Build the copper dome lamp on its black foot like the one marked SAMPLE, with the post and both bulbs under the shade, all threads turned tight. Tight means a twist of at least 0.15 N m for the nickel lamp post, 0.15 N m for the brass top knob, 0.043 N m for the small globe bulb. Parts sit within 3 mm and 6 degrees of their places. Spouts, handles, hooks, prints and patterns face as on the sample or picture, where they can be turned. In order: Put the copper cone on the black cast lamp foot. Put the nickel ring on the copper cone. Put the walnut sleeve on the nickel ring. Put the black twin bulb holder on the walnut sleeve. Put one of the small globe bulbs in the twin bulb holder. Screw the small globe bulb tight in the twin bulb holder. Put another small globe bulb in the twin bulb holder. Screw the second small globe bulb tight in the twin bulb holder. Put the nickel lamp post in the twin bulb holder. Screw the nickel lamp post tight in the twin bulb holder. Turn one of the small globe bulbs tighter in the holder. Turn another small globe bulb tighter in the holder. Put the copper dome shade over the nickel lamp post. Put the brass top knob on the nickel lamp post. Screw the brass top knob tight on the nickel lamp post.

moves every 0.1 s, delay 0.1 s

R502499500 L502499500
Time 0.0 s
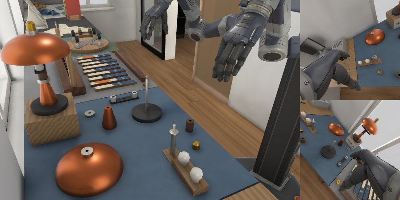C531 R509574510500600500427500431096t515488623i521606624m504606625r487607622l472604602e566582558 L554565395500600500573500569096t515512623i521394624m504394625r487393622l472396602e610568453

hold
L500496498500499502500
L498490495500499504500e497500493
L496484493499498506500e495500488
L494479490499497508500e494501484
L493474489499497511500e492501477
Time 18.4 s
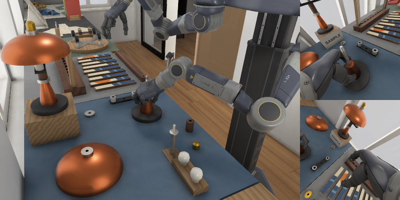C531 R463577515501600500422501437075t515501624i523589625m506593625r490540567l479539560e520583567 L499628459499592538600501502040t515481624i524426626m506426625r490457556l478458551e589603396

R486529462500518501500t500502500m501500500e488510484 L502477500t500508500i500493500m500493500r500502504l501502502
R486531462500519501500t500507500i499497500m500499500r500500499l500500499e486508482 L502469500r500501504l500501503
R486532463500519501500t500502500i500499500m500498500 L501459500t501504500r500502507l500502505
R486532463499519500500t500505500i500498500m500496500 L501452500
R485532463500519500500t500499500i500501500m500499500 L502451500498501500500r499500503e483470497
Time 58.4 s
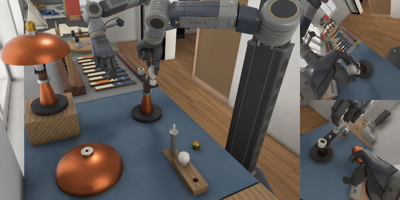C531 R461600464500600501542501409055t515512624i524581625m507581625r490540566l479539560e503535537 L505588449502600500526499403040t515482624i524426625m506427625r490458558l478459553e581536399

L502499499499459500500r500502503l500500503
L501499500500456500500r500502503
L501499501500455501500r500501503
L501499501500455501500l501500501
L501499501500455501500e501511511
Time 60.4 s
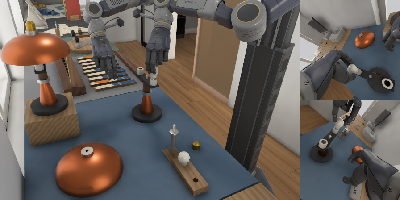C531 R461600464500600501542501409055t515512624i524581625m507581625r490540566l479539560e503535537 L505588448500600500525500597029t515476624i524432626m506432626r490460566l478461559e574542428

L502499500500519500500i499507498r500500497l501500497
L502500499500530500500i499508498m500508497r500500497l500500498
L502500499500540500500t500486497l500500498
L503500499500546500500r500500497l500500498e523511461
L503500500501548500500
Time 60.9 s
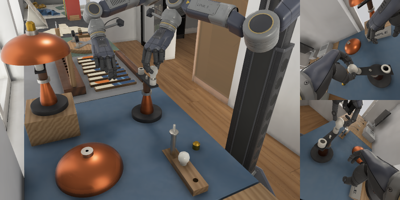C531 R461600464500600501542501409055t515512624i524581625m507581625r490540566l479539560e503535537 L505588448500600499570500572027t516475624i524433625m506433625r490460561l479460555e581547418

L502500500500548499500r500499497l501499498
L502500500500548500500e520500467
L501500500500548500500r500499498l500499498
L501500499501547500500
L501500499501546500500
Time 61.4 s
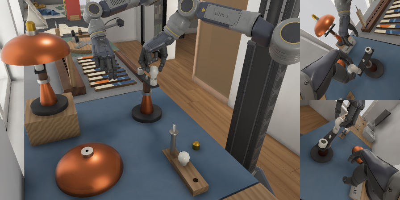C531 R461600464500600501542501409055t515512624i524581625m507581625r490540566l479539560e503535537 L505588449500600499599499489027t515475624i524433625m506433625r490459558l479459552e592548399

L501500499500545500500t501485496m500507498r500499499l500499499
L501499499500544499500
L501499499500544499500
L501500499500544500500t501487497i499506499m500506498r499499499
L501499500501540500500t500495499i500503499m500503499r500499500
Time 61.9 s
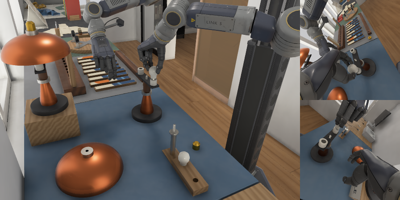C531 R461600464500600501542501409055t515512624i524581625m507581625r490540566l479539560e503535537 L505588448500600499559499419027t515475624i524433625m506433625r490458556l478458551e589541393

L502499500501534499500t500501500i500499500m500499500r500501500
L502499500500523500500t500502500i500498500m500498500
L502499500500512500500t500503500i500497500m500497500
L502500500499503500500t500504500i500496500m500496500
L502499500499497500500t500505500i500495500m500495500r500500502l501502502
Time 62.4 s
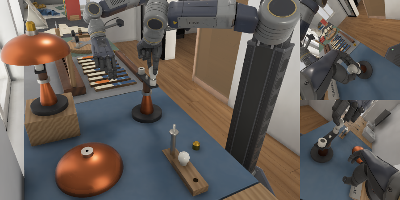C531 R461600464500600501542501409055t515512624i524581625m507581625r490540566l479539560e503535537 L505588448501600500518500402033t515478624i524430625m506430625r490459556l478458551e580535400

L502499500500486500500t500503500i500496500m500496500r500501506l500501503e509503490
L502500499500475501500r500501505l500502506
L502500499500465501500
L503500501500459500500r500500502l500500503e524521493
L502499501500457500500r500500502l501500502
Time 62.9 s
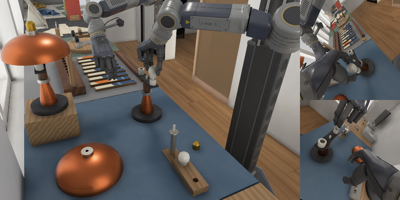C531 R461600464500600501542501409055t515512624i524581625m507581625r490540566l479539560e503535537 L505588448500600499557499418041t515482624i524426625m506426625r490460562l478461557e587539394

L501499501500456500500r500500502
L501499501500455500500r500500502
L501499501500454501500r500500502l500500501
L501499500499453501500
L501499500499451500500
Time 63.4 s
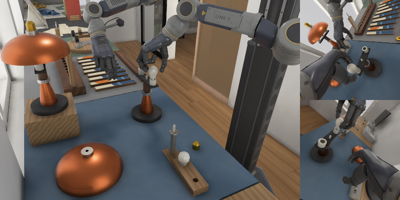C531 R461600464500600501542501409055t515512624i524581625m507581625r490540566l479539560e503535537 L505588448500600500599500487041t515482624i524426625m506426625r490460565l479461559e594548397

L502500500500451500500
L501500500500451500500
L501500500499450500500e472491537
L502500500499450499500
L502499500499453499500t500495500i500505500m500505500
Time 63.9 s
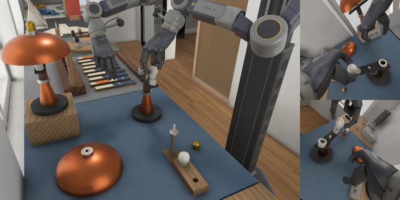C531 R461600464500600501542501409055t515512624i524581625m507581625r490540566l479539560e503535537 L505588448500600500570500571041t515482624i524426625m506426625r490460566l479461559e584549414

L502499501499460500500
L502499501499471500500t500495500i500505500m500505500
L503499500500486500500t500495500i500505500m500505500
L502499500500496500500i500505500m500505500
L502500499t500501500i500502500m500500499
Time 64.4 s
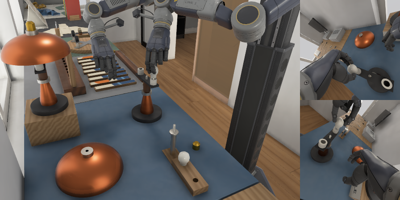C531 R461600464500600501542501409055t515512624i524581625m507581625r490540566l479539560e503535537 L505588449500600500524500597029t515476625i524432626m506432626r490460566l479461559e575543429

Lt500494499m500502499
Lt501488497i499503499m500504498r500499498l500500498
Lt501486496i499505498m500506498r500500497l501500497
Lt501488497i499506498
L501499500t501488497i499507498m499507498r500500497l501499497
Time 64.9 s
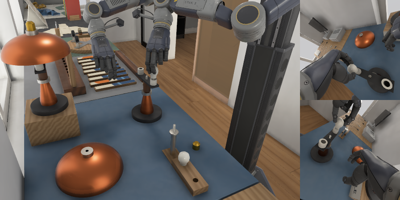C531 R461600464500600501542501409055t515512624i524581625m507581625r490540566l479539560e503535537 L505588449500600499524500597027t515474624i524432625m507432625r490460564l479461558e575543430

Lr500500497
Lt501487497l500500498
Lm500507498r500500497l500500498
L502500500500501500500t501486497i499507499l500500498
L502500500500511500500r499499497l500499498
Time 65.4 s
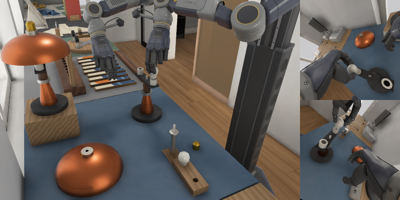C531 R461600464500600501542501409055t515512624i524581625m507581625r490540566l479539560e503535537 L505588449500600499524500597027t515474624i524433625m506433625r491460559l479460554e575543430

L502500500500524500500l500499498e509508477
L502500500501536500500
L502500499501544500500r500499499l500499499
L502500500500548500500
L502500500500548500500e524508464
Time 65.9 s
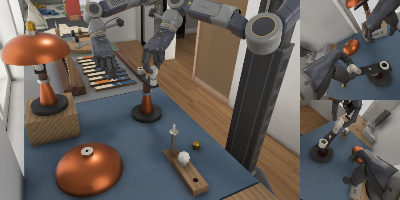C531 R461600464500600501542501409055t515512624i524581625m507581625r490540566l479539560e503535537 L505588448500600500574500567026t515474624i524433626m506433625r490459556l478458551e582548417

L502500500500548500500r500498499
L502500500500549500500
L502500500500549500500e513493472
L501500499501549499500
L501500498501547499500
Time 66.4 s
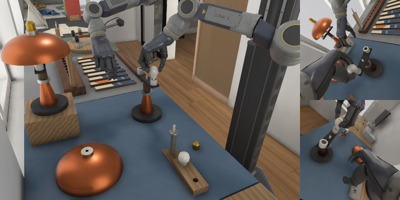C531 R461600464500600501542501409055t515512624i524581625m507581625r490540566l479539560e503535537 L505588449500600499598500482026t515475624i524433626m506433625r490457556l478458551e593550399

L501500499500545500500
L501500499500545500500
L501500499500545499500
L501500500500542499500t500492498i499504499m500504499
L501500501500537500500t500499500i500501500m500501500
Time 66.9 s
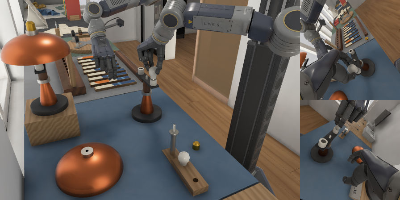C531 R461600464500600501542501409055t515512624i524581625m507581625r490540566l479539560e503535537 L505588448501600499552499414026t516475624i524433625m506433625r490457556l478458551e588541395

L502500501501529500500t500501500i500499500m500499500
L502500500500517500500t500502500i500497500m500497500
Lt500503500i500495500m500495500
L502499500500499500500t500505500i500493500m500493500r500501502l500501501
L502499500500491500500t500504500m500495500r500502504l501502503
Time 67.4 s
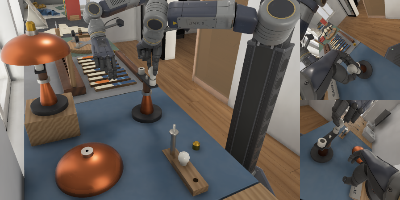C531 R461600464500600501542501409055t515512624i524581625m507581625r490540566l479539560e503535537 L505588448501600500519500402035t516479625i524429626m506429625r490457556l478458551e580536400

L502500500500480501500t500502500r500503505l501502506e513508488
L502500499499470501500r500501506
L502499499500462500500l500500503
L502499501500458500500r500500504l500500502
L502499501500456500500l500500502
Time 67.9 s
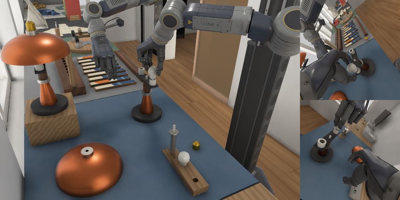C531 R461600464500600501542501409055t515512624i524581625m507581625r490540566l479539560e503535537 L505589448501600499564499423042t515482625i524425626m506425625r490459563l479460557e588541394

L502499501500456501500
L501499501500456501500r500500501
L501499501500455500500l500501501
L501499500500453500500e490508523
L501500500499452500500
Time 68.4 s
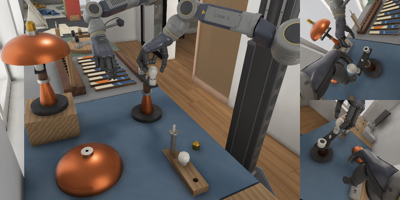C531 R461600464500600501542501409055t515512624i524581625m507581625r490540566l479539560e503535537 L505588449501600500600499495042t515482625i524425626m506425625r490460566l478461560e593548398

L501500500499451500500
L501500500499451500500e475495535
L501499500499451500500
L501499500499452500500t500496500i500504500m500503500
L502499500499458500500t500494500i500505500m500504500
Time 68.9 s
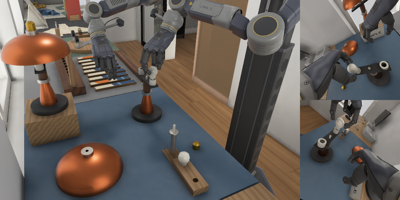C531 R461600464500600501542501409055t515512624i524581625m507581625r490540566l479539560e503535537 L505588449500600500565500576041t515482625i524425626m506425625r490460566l478461560e582548415

L502499500500466500500t499494500i500506500m500504501
L502499500500479500500t499495500i500506500m500504501
L503500500500490500500t500495500i500506500m500505500
L502500499500495500500t500500499i500501500m500506500
Lt501495499i499503499m500502499
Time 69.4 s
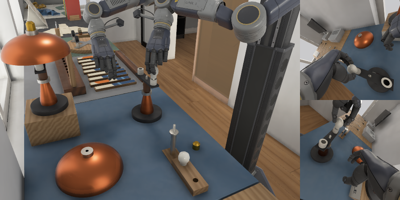C531 R461600464500600501542501409055t515512624i524581625m507581625r490540566l479539560e503535537 L505588449500600500527500596029t515476625i524432626m506431626r490460566l478461560e575543428

L501499500500501500500t501489497i499505498m500503498r500500498l501499498
L502499501500504500500t501486497m500504498r500500497e499498495
L502500500500514500500t501488497l501499497
L502500499500526500500i499506499r500500497
L502500499500537500500m500505498r500500497l500500498
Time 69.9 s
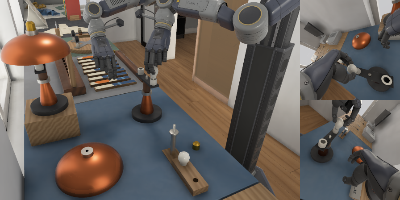C531 R461600464500600501542501409055t515512624i524581625m507581625r490540566l479539560e503535537 L505588449500600500539500592027t515474624i524433625m506432626r490460563l479460557e576543426

L502499499500544500500r500500497l500500498
L502499500500547500500t501488498m500506498r500500497l500500498e524509461
L502500500501548500500t501486497i499508498l500499498
L502500500501548500500t501485497m500507498r500499497l500499498
L502500500500548500500l500499498e518497469
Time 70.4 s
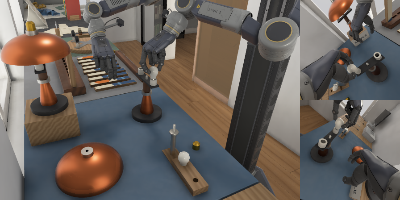C531 R461600464500600501542501409055t515512624i524581625m507581625r490540566l479539560e503535537 L505589449501600500595500532027t515474624i524433626m506432625r491460559l479459554e588550407

L502500500500548500500l500499498
L501500499500547500500t500485496r499499499l500499498
L501500499500545500500
L501500498500544499500
L501499499501544499500r500498499
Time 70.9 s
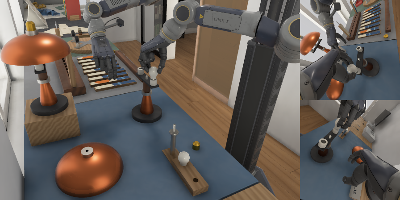C531 R461600464500600501542501409055t515512624i524581625m507581625r490540566l479539560e503535537 L505589449500600499585499448027t515474625i524433625m506432625r490458557l478458551e593545394

L501499499501544500500
L501500500500541500500t500492498i500504499m500504499r500499500
L501500500500537500500t500499500i500501500m500501500r500501500
L501499501500529500500t500501500i500498500m500499500
L502499501500516500500t500502500i500497500m500497500r500501500
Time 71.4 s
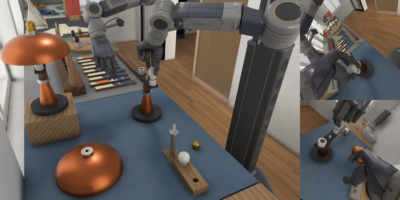C531 R461600464500600501542501409055t515512624i524581625m507581625r490540566l479539560e503535537 L505589448500600500528500404029t515476625i524433625m506432625r490457556l478458551e583537397

L502500500500506500500t500503500i500496500m500496500
L502500499500499500500t500506500i500494500m500493500r500501502l500501501
L502499500500491500500t500504500m500496500r500501504l500502504
L502499500500480500500l500501503e514507487
L502500499499469501500r500501506l501501505
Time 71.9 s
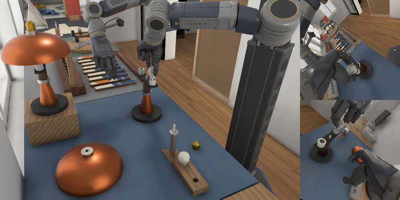C531 R461600464500600501542501409055t515512624i524581625m507581625r490540566l479539560e503535537 L505589448501600500528500404041t514481625i524426625m506425626r490459559l478460553e581536399

L503500500499461501500e524518487
L503499501500457500500r500500504l500500503e523522496
L502498501501456500500r500500502l500500502
L501499501500455501500r500500502
L501500501500454500500
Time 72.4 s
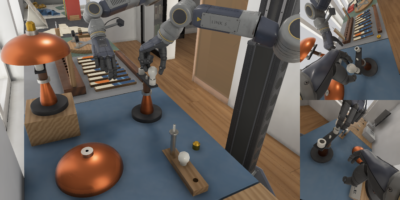C531 R462600464500600501542501409055t515512624i524581625m507581625r490540566l479539560e503535537 L505589448501600500586499449041t514482625i524426625m506425626r490460565l478460558e592545394

L501499500500453500500l500500501
L501499500499452500500
L501500500499452500500
L501500500499451500500l501501501e478498532
L501500500499450500500
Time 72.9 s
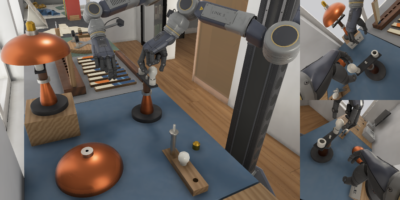C531 R461600464500600501542501409055t515512624i524581625m507581625r490540566l479539560e503535537 L505589449500600501594499534041t514482625i524426625m506425626r490460566l478460559e591551405

L501500500499450500500
L502500500499452500500t501495500i500504500m500504500e472484540
L502499500499458500500t501494500i500505500m500505500
L502499500500465500500t500494500i500505500m500505500
L503500500500479499500t500494500i500505500m500505500
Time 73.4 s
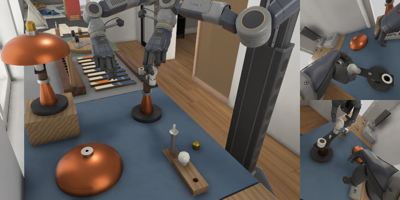C531 R461600464500600501542501409055t515512624i524581625m507581625r490540566l479539560e503535537 L505589449500600500536500593033t515477625i524429625m506429626r490460566l479461560e578546425

Lt500495500i500505500m501505500
L502499500500499500500t500497499i499501499m500502499
Lt501491498i499503499m500503498r500500498l500499498
L501499500500502500500t501485496i499505498m500505497r500500497l500500497
L501499500500512500500t501485496i499507499m500507498r500500497l501500497
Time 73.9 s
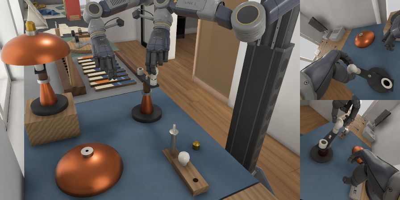C531 R462600464500600501542501409055t515512624i524581625m507581625r490540566l479539560e503535537 L505589449500600500524500597028t515475625i524431625m506431625r490460565l479461559e575543430

L502500499500525500500t501485496i499508498r500500497l501500497
L502500499500537500500m500508498r500500497e517513467
L502500499500545500500r500500497l500500498
L503500499501548500500r500500497l500500498
L503499500501549500500e525509464
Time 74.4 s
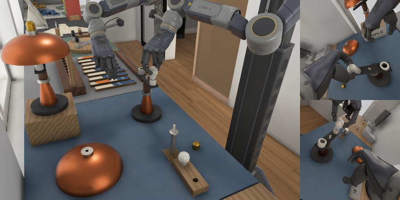C531 R461600464500600501542501409055t515512624i524581625m507581625r490540566l479539560e503535537 L505589449501600500576500566027t515474624i524432625m506432625r490460560l479461555e582549417

L502499501500549500500r500499497l500499498
L501500500500549500500
L501500500500549500500e512492472
L501499499500548500500r499499499l500499499
L501500498501547500500
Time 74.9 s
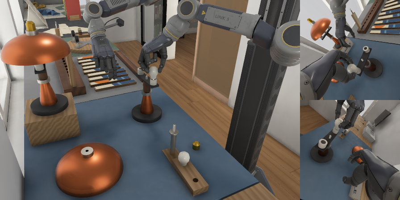C531 R461600464500600501542501409055t515512624i524581625m507581625r490540566l479539560e503535537 L505589449500600499598499479027t515474624i524432625m506432625r491459557l479460552e594550399

L501500499501545499500
L501500499500544499500r500499499l500499499
L501499500500545500500
L501499500501542500500t500492498i500503499m500503499
L501499500501537500500t500499500i500500501m500500501r500501501l500501501
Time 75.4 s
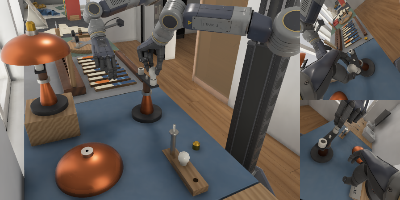C531 R461600464500600501542501409055t515512624i524581625m507581625r490540566l479539560e503535537 L505589448500600499557499418027t515474624i524432625m506432625r490458556l478458551e588541395

L502499500500527500500t500501500i500498500m500498500
L502499500500515500500t500502500i500497500m500497500
L502500500t500503500i500496500m500496500
L502500500500499500500t500506500i500495500m500495500r500500502l501500501
L502500500500490500500t500505500i500497500r500501504l500500503
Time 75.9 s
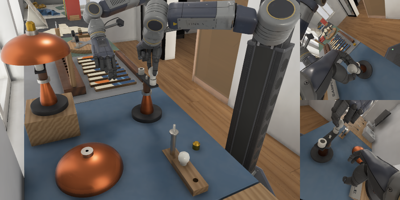C531 R461600464500600501542501409055t515512624i524581625m507581625r490540566l479539560e503535537 L505589448501600500519500402035t515478625i524428625m506428626r490459557l478459552e580536401

L502499500500479501500t500503500l500501503e515508486
L502499500499469501500r500500506l500501503
L502499500499461500500r500500504l500500503
L502500500500457500500r500499503l501500502
L502499501501457501500r500500502l501500502
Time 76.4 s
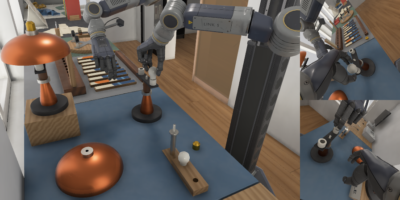C531 R461600464500600501542501409055t515512624i524581625m507581625r490540566l479539560e503535537 L505589448501600499565499424041t515482625i524426625m506425626r490460564l478460557e588541394

L502499501500457501500t500499500
L502499501500455500500
L501500501500454500500l500501501
L501500500500453500500
L501499500499452500500e483504528
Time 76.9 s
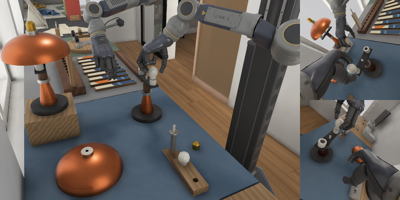C531 R461600464500600501542501409055t515512624i524581625m507581625r490540566l479539560e503535537 L505589449500600500600500497041t515481625i524426625m506425626r490460566l479461559e593549398

L501499500499451500500
L501499499499451500500
L501500499499452500500e473489537
L501500500499453500500t500495500i500504500m500505500
L502499500500458500500t500494500i500505500
